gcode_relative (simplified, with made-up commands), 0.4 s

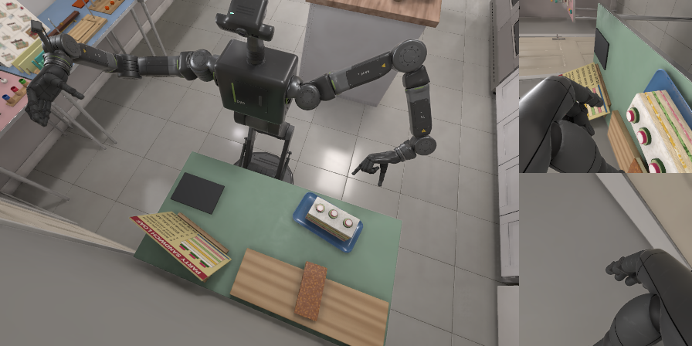R 475 -379 1475, 43 88 -17, 90 -43 5, 96, tips 15 -12 123, 21 106 124, 4 106 125, -13 107 122, -28 104 102. L 163 542 1084, 70 -7 -71, 10 99 0, 63, tips 15 7 125, 15 -100 125, 7 -43 75, -10 -40 66, -21 -39 59. Base. Camera 683 306 1993, -38 -17 -91, -37 93 -2

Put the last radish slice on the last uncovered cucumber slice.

M2
